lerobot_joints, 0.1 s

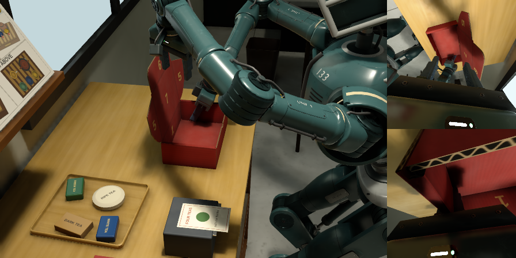R joints 106 33 -115 114 -112 66 -93, 487 -114 820, 44 0 -90, 0 100 0, 9. L joints 123 31 -92 77 -56 96 -64, 481 110 1104, 3 -28 -96, 90 -41 15, 59. Torso joints 268. Base. Camera 220 1124 1644, 18 -80 -57, -98 -20 -3
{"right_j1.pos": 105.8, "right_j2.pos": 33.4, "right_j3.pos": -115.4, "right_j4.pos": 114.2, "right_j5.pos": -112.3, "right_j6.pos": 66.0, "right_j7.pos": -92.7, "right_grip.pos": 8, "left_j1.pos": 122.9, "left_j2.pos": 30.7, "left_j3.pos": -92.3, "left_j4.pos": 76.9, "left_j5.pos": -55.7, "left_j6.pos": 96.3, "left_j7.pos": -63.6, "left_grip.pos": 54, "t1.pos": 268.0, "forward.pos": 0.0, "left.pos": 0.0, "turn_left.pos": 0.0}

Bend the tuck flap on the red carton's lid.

{"right_j1.pos": 105.7, "right_j2.pos": 33.4, "right_j3.pos": -115.4, "right_j4.pos": 114.1, "right_j5.pos": -112.4, "right_j6.pos": 65.9, "right_j7.pos": -92.7, "right_grip.pos": 6, "left_j1.pos": 121.6, "left_j2.pos": 27.3, "left_j3.pos": -92.3, "left_j4.pos": 68.2, "left_j5.pos": -53.8, "left_j6.pos": 96.8, "left_j7.pos": -60.2, "left_grip.pos": 54, "t1.pos": 267.9, "forward.pos": -0.1, "left.pos": -0.1, "turn_left.pos": 0.0}
